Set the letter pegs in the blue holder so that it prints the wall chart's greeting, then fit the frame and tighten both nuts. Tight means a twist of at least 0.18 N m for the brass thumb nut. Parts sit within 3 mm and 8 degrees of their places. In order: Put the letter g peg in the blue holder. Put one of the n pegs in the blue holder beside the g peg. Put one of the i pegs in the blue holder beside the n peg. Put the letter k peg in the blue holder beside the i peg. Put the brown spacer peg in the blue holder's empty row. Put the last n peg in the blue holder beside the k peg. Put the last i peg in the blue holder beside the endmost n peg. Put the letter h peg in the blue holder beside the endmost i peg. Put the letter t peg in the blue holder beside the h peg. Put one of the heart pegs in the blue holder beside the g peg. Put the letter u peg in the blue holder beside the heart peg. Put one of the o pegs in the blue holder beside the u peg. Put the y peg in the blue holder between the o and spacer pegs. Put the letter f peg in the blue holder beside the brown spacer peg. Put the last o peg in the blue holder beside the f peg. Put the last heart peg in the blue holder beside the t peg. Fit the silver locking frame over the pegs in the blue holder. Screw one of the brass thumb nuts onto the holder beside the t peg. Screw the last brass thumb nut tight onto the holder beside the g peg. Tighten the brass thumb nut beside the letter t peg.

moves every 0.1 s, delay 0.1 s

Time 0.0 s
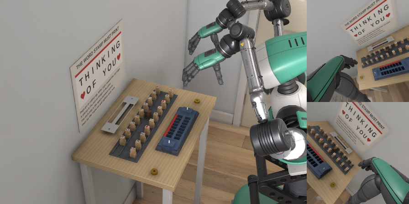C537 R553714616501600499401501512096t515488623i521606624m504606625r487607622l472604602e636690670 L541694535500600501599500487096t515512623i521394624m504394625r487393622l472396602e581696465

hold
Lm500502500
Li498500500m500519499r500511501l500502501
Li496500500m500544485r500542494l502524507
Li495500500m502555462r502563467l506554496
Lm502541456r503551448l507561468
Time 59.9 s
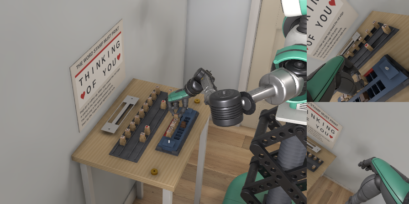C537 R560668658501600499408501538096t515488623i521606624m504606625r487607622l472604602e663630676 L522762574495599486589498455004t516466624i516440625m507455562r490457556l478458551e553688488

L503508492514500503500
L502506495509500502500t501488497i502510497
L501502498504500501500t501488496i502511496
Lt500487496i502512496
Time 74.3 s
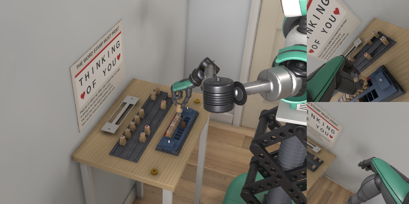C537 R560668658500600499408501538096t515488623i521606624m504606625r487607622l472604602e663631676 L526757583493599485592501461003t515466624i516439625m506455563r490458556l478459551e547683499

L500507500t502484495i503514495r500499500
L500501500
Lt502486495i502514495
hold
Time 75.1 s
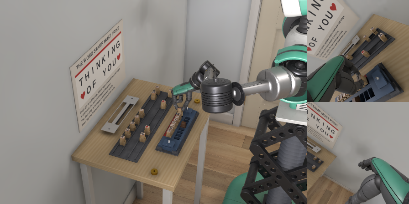C537 R560668658501600499408501538096t515488623i521606624m504606625r487607622l472604602e663631676 L526760583493598483593500464003t515465624i516439625m506455563r490457556l478459551e546685501

L500504500t502489497i502510497
L499502502t501490497i501509497
L499502502503500501500t501491497i501508497
L501503498509500502500t501492498i501508498
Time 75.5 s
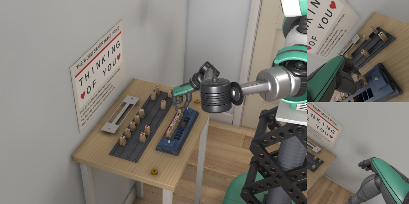C537 R560668658501600499408501538096t515488623i521606624m504606625r487607622l472604602e663631676 L526761583493598484594501465003t515466624i516439625m506455563r490457556l478459551e546686501

L502506493513500503500i501507498
L502508491515500503500t501489497i501510497
L502507493512500503500t501490497i501509497
Lt501491497i501508497
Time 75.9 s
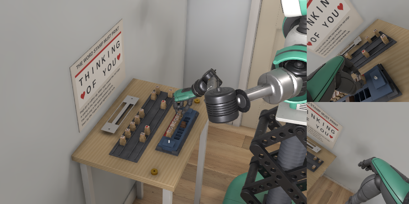C537 R560668657500600499408501538096t515488623i521606624m504606625r487607622l472604602e663631676 L526764581489599502593511466003t515465624i515439625m506455563r490457556l478459551e551690491

Lt501492498i501507498
Lt501493498
Lt501490497i501510497
Lt501492498i501508498
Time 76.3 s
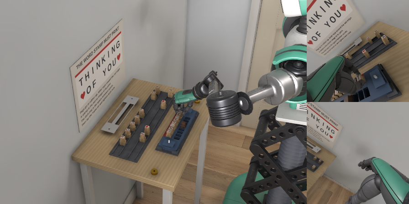C537 R560668658500600499408501538096t515488623i521606624m504606625r487607622l472604602e663631676 L526764581489599503593512466003t515465624i515439625m506455563r490457556l478459551e551690491

L500501499501500500500t500497499i500503499
Lt500501500i500499500
Lt500502500i500498500
L500500500t500502500i500498500
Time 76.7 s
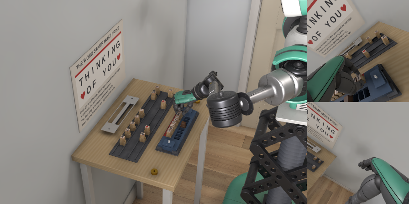C537 R560668658500600499408501538096t515488623i521606624m504606625r487607622l472604602e663631676 L526764581489599504593512466005t515466624i515438625m506455563r490457556l478459551e551690490

Lt500502500i500498500
Li500499500
Lt500503500m500502503r500500503l500501503
L500498500m500501507r500502506
L500490500m500499506r500501504l501503504
L499482500m500500504r500502505l501501504
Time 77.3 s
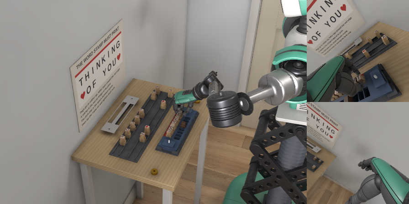C537 R560668658501600499408501538096t515488623i521606624m504606625r487607622l472604602e663631676 L526764581489599504593512466009t515470624i515435625m506457567r490458560l478460554e552690490

L495479497m500500502r500501504l501501504e504489494
L489483492m500500502r500502503
L476490484500501500500m500500502r500500502l500500502
L464497476500501501500m500500502r500500502
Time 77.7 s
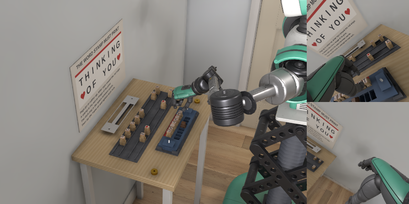C537 R560668658500600499408501538096t515488623i521606624m504606625r487607622l472604602e663630676 L523757579489599504593512466010t515471624i516435625m507456571r490460564l479461558e554686486

L455500470501502502500m500500502l500500501
L453501468501502502500m500500502
L453500468501502502500m500500502e514499484
L456501470501502502500e510498489
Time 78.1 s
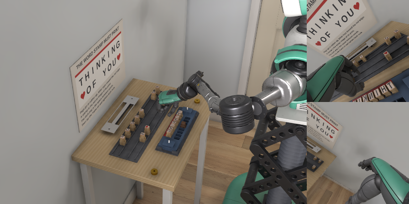C537 R560668658501600499408501538096t515488623i521606624m504606625r487607622l472604602e663630676 L505757568487599505592514463010t515471624i516435625m507457573r490460566l478461559e561687478

L465507476501502502500e505499495
L476513483501502502500
L488510492
hold
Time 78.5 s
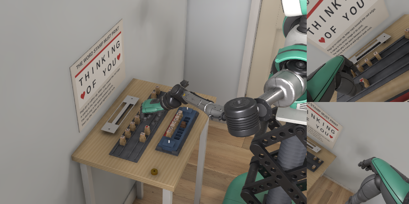C537 R560668658500600499408501538096t515488623i521606624m504606625r487607622l472604602e663630676 L493759559485599506591516461010t515471624i516435625m507457574r490460566l478461559e562687477

hold
hold
hold
L500506500500499500500
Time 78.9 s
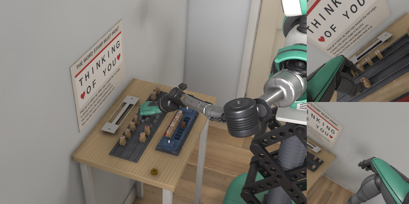C537 R560668658500600499408501538096t515488623i521606624m504606625r487607622l472604602e663630676 L492760559484599507590517461010t515471624i516435625m507457574r490460566l478461559e562687477

L500511500
L501513500500499500500
L500510500
L500507500
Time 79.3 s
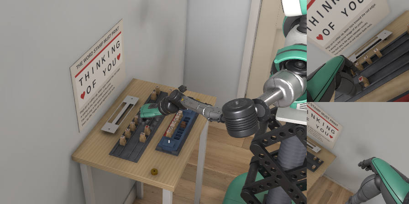C537 R560668658501600499408501538096t515488623i521606624m504606625r487607622l472604602e663630676 L492764559484599507591517462010t515471624i516435625m507457574r490460566l478461559e561688478

hold
hold
hold
Lt500496500i500504500
hold
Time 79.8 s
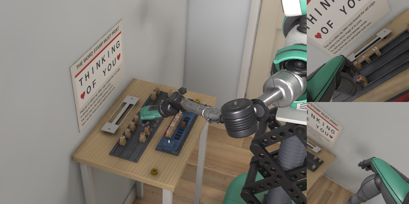C537 R560668658501600499408501538096t515488623i521606624m504606625r487607622l472604602e663630676 L492765559484599506591517462009t515470624i516436625m507457574r490460566l478461559e561689478

hold
Lt501492498i501507498r500500499
Lt502483494i503516494m500500497r500500497l501499498
Lt502478492i503521492
